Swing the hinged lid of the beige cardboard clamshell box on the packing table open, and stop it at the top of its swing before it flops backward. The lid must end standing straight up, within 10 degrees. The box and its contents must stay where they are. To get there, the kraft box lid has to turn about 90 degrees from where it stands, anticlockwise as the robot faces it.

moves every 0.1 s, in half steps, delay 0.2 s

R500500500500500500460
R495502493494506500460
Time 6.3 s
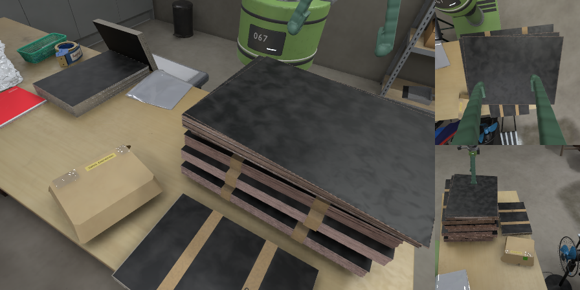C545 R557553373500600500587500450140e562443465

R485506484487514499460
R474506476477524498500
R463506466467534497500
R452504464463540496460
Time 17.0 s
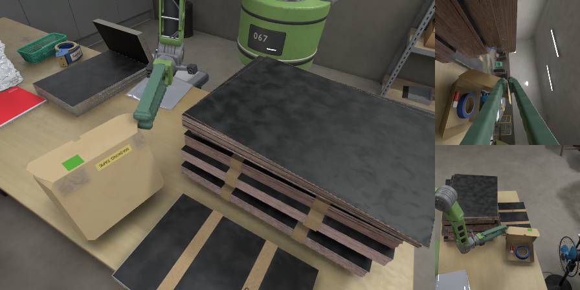C545 R460603368494508401509401491005e485500464

R530492471519498515495
R522496476515500511500
R515498484509500508500
R507500493504498504500
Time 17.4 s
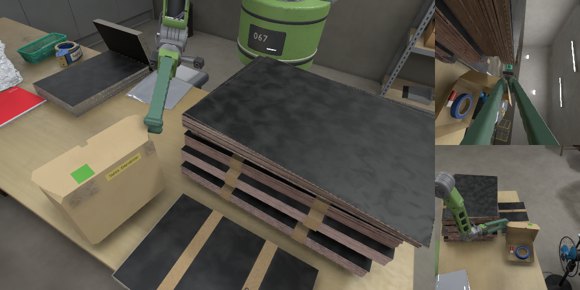C545 R467600362495522403522405477005e492490461

R500498497501500501500
hold
hold
hold
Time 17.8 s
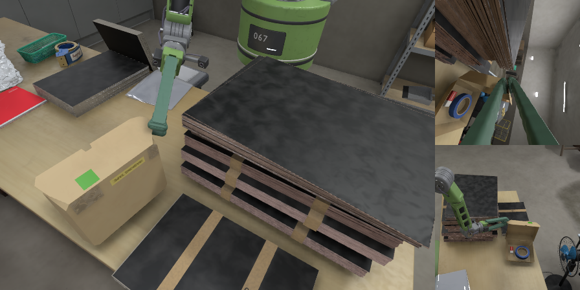C545 R469600359495526404525407473001e496486459

hold
R503506506497500503500
R507510510496500504500
R509512511494500503500
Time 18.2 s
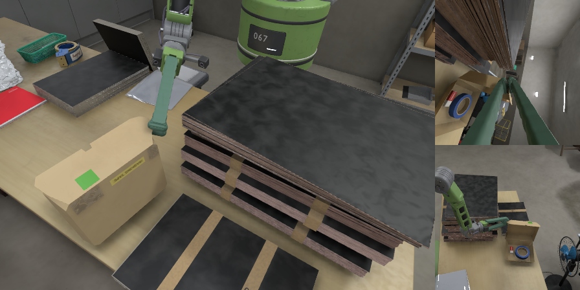C545 R469600359495526404526407473001e495486459

R509510508494500503500
R506506505
hold
hold
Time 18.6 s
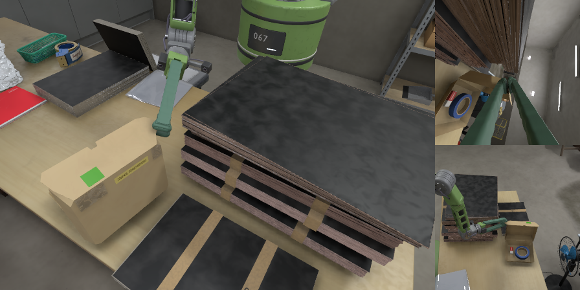C545 R471603362494522403528407477001e494491458

R500500500500500500511
hold
hold
hold
hold
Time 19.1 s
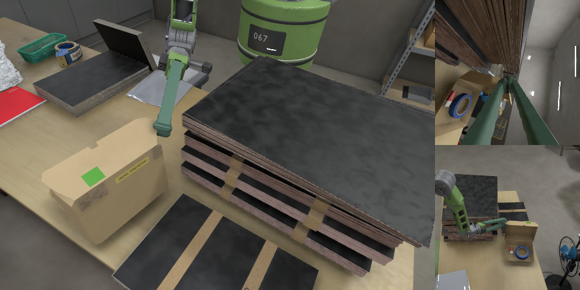C545 R471603362494522403528407477008e494491458

hold
R499498507500500500525
R496494519
R493488534500500500540
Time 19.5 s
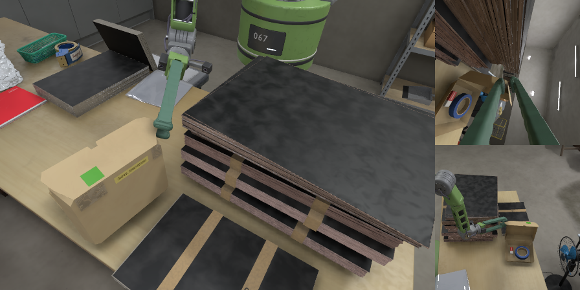C545 R471603362494522403528407477018e494491458

R488484546500498500540
R481480553500498500540
R473474556500500500540
R471472558500500500540
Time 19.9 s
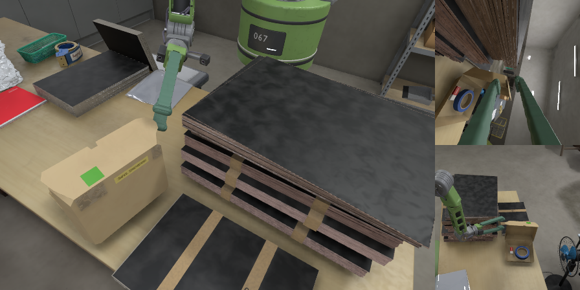C545 R468599372494522403528407477056e490486466

R470472556500498500540
R471476546500498500540
R477482533500500500540
R487488520500500500540
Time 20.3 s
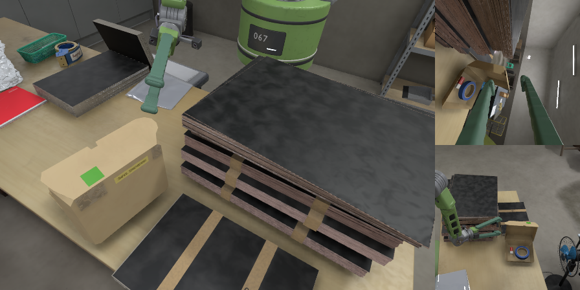C545 R461593384494523403529407477092e486481476

R495496509500500500539
hold
hold
hold
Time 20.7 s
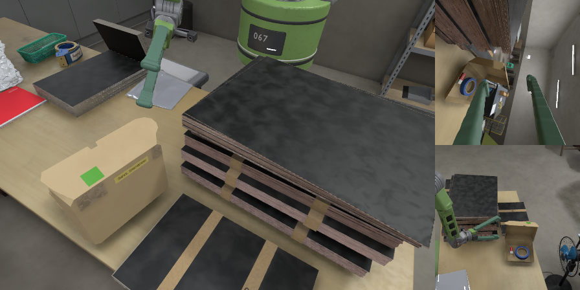C545 R459592386494523403529407476128e485479479

R500500500
hold
hold
hold
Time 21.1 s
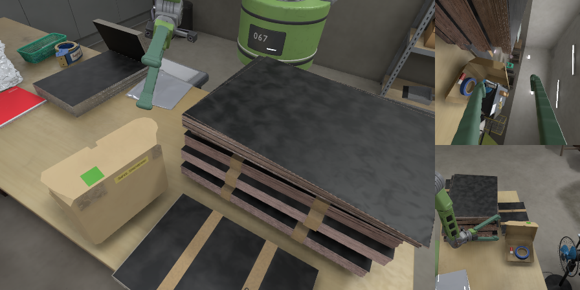C545 R459592386494523403529407477140e485479479

hold
hold
hold
hold
